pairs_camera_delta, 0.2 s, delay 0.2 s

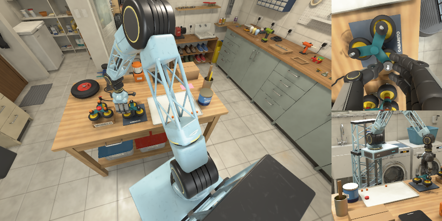R -301 -13 951, 0 65 76, 6 76 -65, 23, tips 0 -21 175, 30 15 176, 0 25 178, -30 17 176. Camera 1711, 0 -65 -76

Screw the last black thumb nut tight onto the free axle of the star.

position x=+2 y=+2 z=-2 rotation rx=+0.0 ry=+29.8 rz=+35.0 grip=-15 thumb thumb_x=+0 thumb_y=+6 thumb_z=-2 index index_x=+0 index_y=+1 index_z=+0 middle middle_x=+0 middle_y=-7 middle_z=-2 ring ring_x=+0 ring_y=+1 ring_z=+0
